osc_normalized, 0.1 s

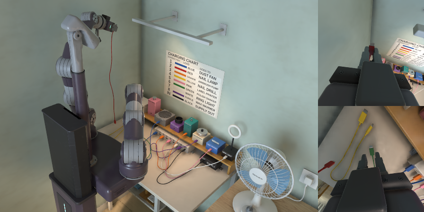R 448 241 65, 15 21 -97, 82 -57 0, 26. L 379 319 674, 87 28 -42, 26 -96 -10, 15. Base. Camera -642 -956 1154, 64 57 -51, 69 -73 4

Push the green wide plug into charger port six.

[0.000, 0.000, -0.062, -0.002, 0.001, -0.014, 0.45, -0.003, -0.002, 0.001, 0.000, 0.000, 0.000, 1.00, 0.000, 0.000, 0.000]
